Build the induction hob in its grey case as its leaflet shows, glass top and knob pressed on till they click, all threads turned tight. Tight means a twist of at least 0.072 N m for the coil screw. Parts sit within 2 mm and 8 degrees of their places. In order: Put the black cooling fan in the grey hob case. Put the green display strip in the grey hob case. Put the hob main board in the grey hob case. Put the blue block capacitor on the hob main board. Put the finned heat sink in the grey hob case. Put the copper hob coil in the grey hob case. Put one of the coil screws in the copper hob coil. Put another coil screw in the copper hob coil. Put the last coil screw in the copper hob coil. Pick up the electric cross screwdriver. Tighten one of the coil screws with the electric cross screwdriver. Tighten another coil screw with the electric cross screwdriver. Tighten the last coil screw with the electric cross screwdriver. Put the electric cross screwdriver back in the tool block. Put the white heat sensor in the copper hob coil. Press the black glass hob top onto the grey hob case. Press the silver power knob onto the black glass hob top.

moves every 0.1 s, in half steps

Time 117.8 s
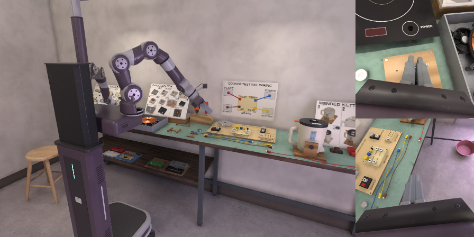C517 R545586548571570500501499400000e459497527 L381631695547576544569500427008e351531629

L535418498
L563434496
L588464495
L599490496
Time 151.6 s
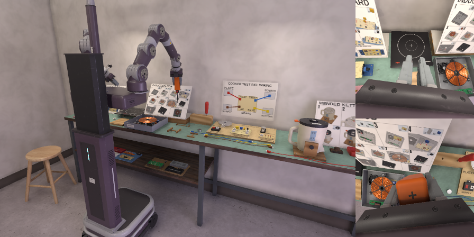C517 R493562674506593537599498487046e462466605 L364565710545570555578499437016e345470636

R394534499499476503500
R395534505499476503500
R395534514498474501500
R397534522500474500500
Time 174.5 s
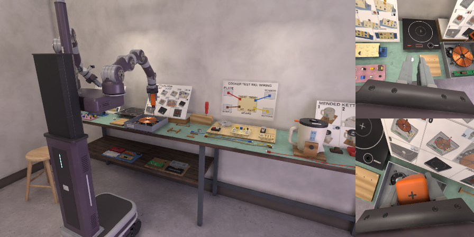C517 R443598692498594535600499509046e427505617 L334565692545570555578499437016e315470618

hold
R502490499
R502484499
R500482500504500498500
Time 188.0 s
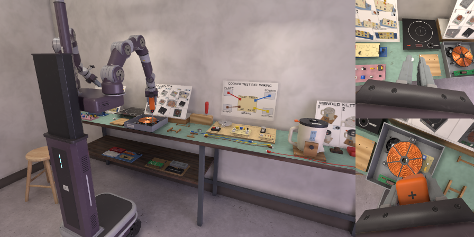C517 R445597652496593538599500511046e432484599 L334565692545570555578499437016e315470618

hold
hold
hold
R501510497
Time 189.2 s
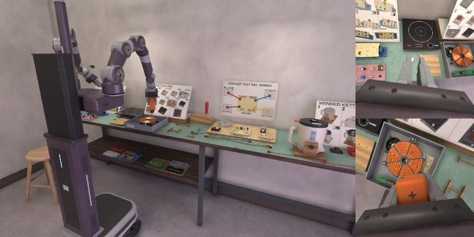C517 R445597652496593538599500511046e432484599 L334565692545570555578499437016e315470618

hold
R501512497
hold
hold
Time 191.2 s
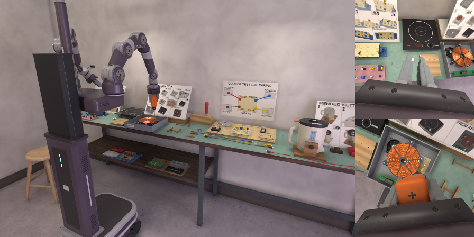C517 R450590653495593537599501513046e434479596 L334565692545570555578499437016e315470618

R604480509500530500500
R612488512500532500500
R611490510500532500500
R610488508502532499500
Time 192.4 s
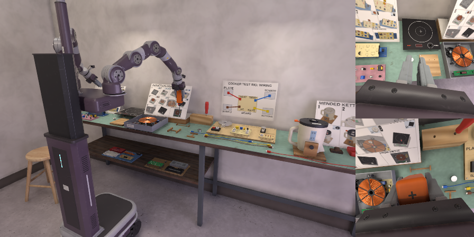C517 R501585658512593534593501463046e454492596 L334565692545570555578499437016e314470618

hold
R497496499500500500500
hold
hold
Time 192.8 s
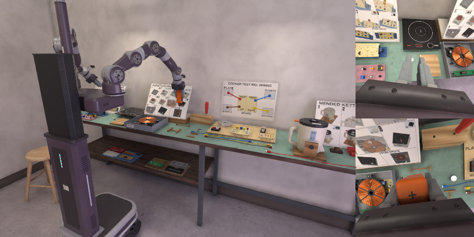C517 R501585658513593534593501463046e454492596 L334565692545570555578499437016e314470618

B501499500
B507495500
B519487500
B531478499
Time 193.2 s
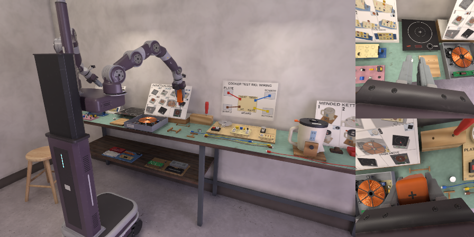C517 R503584659513593534593501463046e458492598 L336565693546570555578498437016e318470620

B541471499
R513506503 B546468499
B546469499
B540472499
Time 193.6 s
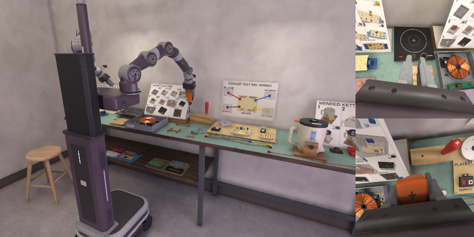C517 R525586670512593534593501462046e477493608 L358566705545571554578499437016e338470630

B530479499
B517488499
hold
hold
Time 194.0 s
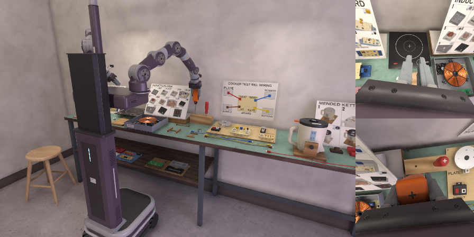C517 R534585674513593534592501462046e486491612 L368565709545570555578499437016e347470635

hold
hold
hold
hold
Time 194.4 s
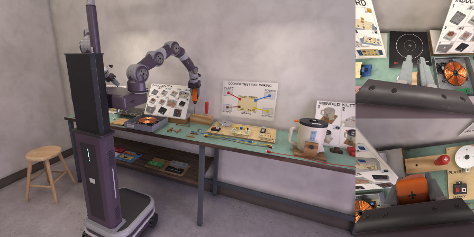C517 R533585674513593534593501462046e486492612 L367565709546570554578499437016e347470635

hold
hold
hold
hold
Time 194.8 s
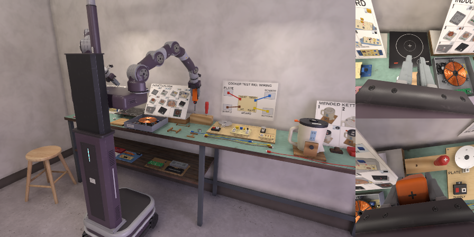C517 R533585674513593534592501462046e486492612 L367565709546570555578499437016e347470635

R506496511500502500500
R511496526500504500500
R518494540501506497500
R521494545501506497500
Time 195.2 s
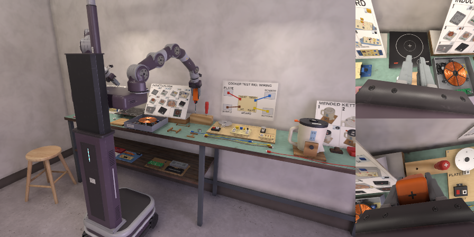C517 R536585679514593533592501460046e487497615 L367565709546570555578499437016e347470635

R518492540501506497500
R513494529
R506494515504502498500
R501496502
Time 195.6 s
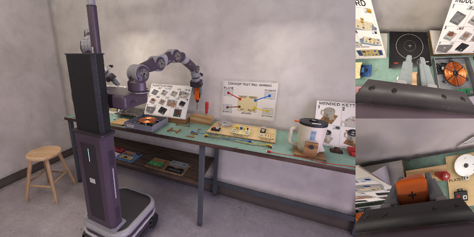C517 R539584686516593533590500457046e487504618 L367565709546570555578499437016e347470635

hold
R498496496500500500500
hold
hold
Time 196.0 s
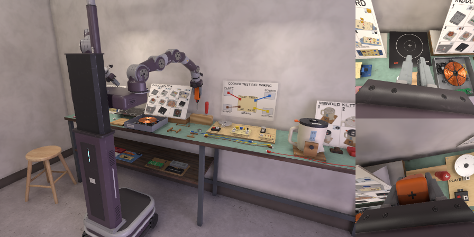C517 R539584686516593533590500457046e487504618 L367565709546570555578499437016e347470635

R499498498
R496500497
R496504497
R496508497
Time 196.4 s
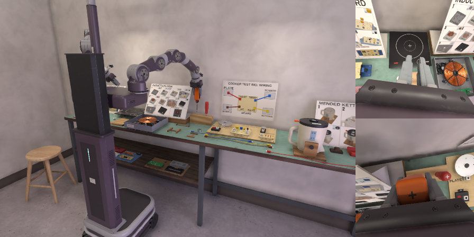C517 R539585686516593534590500457046e487504618 L367565709546570555578499437016e347470635

R498508496
R498508496
R498508496
R499508498
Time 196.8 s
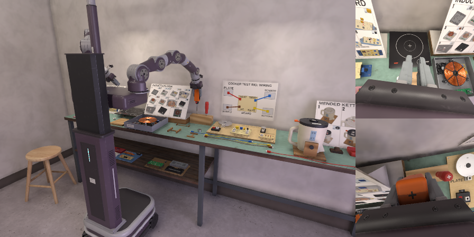C517 R539588686516593533590500457046e488506618 L367565709546570555578499437016e347470635

R499506498
R499506498
R498508496
R498508496
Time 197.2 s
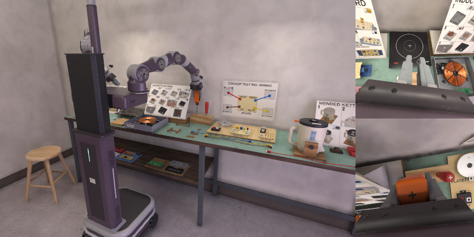C517 R539590686516593534590500457046e488508619 L367565709546570555578499437016e347470635

R498508496
R499506498
hold
hold
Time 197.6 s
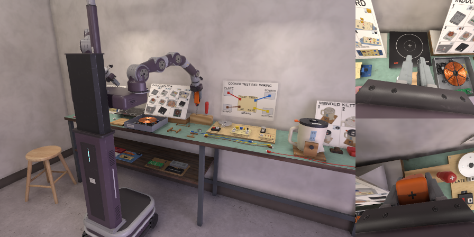C517 R539593686516593533590500457046e488509619 L367565709546570555578499437016e347470635

hold
hold
hold
R498512496
R498532496
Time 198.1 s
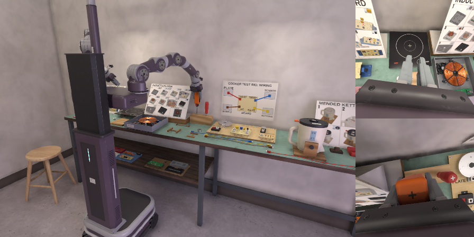C517 R539595686516593533590500457046e488510619 L367565709546570555578499437016e347470635

R499544498
R499546498
R496542497
R496534497
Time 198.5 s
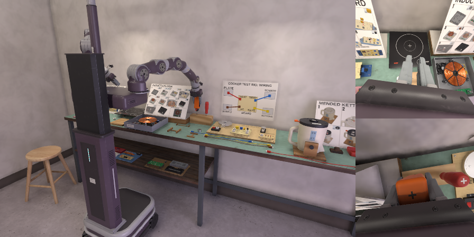C517 R539605686516593533590500457046e489517620 L367565709546570555578499437016e347470635

R498516496
R499502498
hold
hold
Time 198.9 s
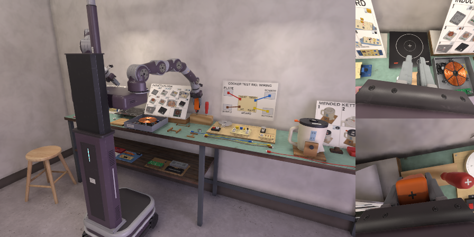C517 R539606686516593533590500457046e490519620 L367565709546570555578499437016e347470635

R497496499500500500522
hold
R498498496
hold
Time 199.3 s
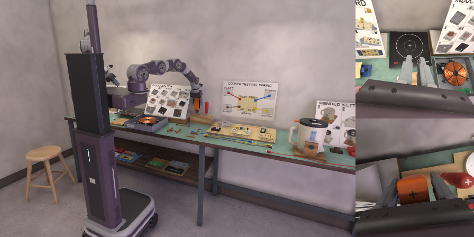C517 R539606686516593533590500457068e489519620 L367565709546570555578499437016e347470635

R498496496
R499476498
R499452498
R499422498
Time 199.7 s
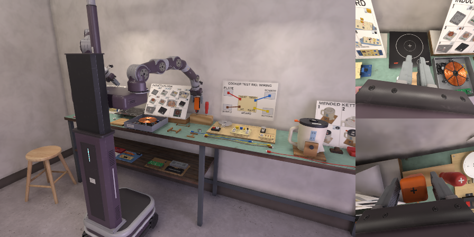C517 R539600686516593533590500457068e489516620 L367565709546570555578499437016e347470635

R498402496500500500490
R498388496
R495388498498498501500
R479394499500496500500
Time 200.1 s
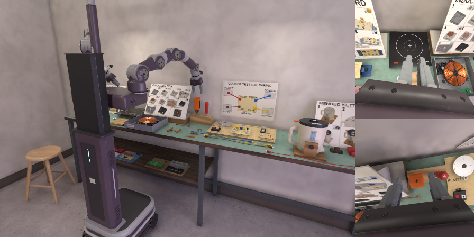C517 R538578686516593534591500458058e487502617 L367565709546570555578499437016e347470635

R461410502503492501500
R431458506507486501500
R406510510509480500500
R395542511509478500500
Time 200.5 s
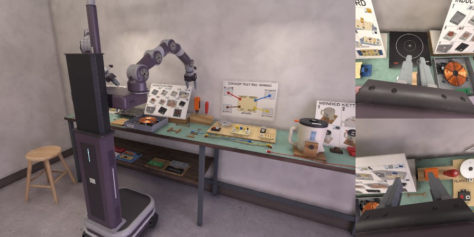C517 R523572688513591540595501468058e480489615 L367565709546570555578499437016e347470635

R395550511509478500500
R395552511509478500500
R397552510511478499500
R399552509512480501500
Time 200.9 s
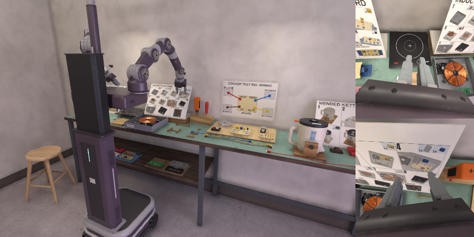C517 R502583691507587548598502483058e472486618 L367565709546570555578499437016e347470635

R399552509512480501500
R399552509511478499500
R399552509511478499500e461536511 Le501498502
R399550509511478499500
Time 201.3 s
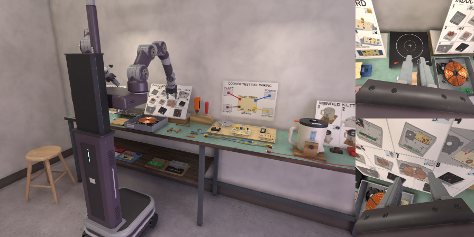C517 R481595693500584554600501498058e464491621 L366565709546570555578499437016e347470635

R397552510511478499500
R397550510512478501500
R398550508512480501500
R401548509512480501500
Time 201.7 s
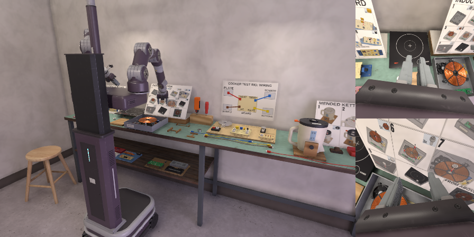C517 R460606695492580560599500512058e454503620 L366565709546570555578499437016e347470635

R408544509512480501500
R427536506509484500500
R450524503504490500500
R474510502503494501500
